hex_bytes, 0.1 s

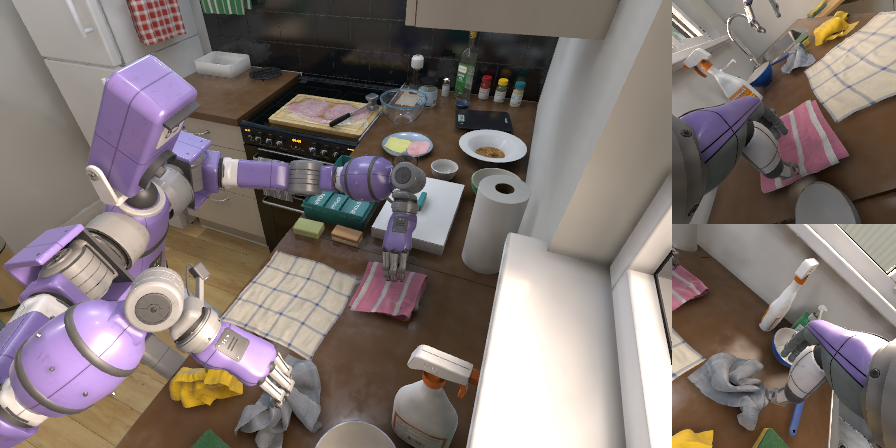R -146 581 290, 0 100 0, 96 0 -29, 55, tips 15 12 124, 21 82 125, 4 82 125, -13 82 122. L 110 705 630, 3 99 -15, 32 13 94, 50, tips 15 -14 124, 21 -79 126, 4 -80 125, -12 -80 122. Base. Camera 754, -3 66 75, 100 5 0

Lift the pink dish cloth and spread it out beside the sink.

8008008008008008006CF8008008008008008008008008008008008007FB7D37D27B5803806790800800800800800800800800800800800800800800800
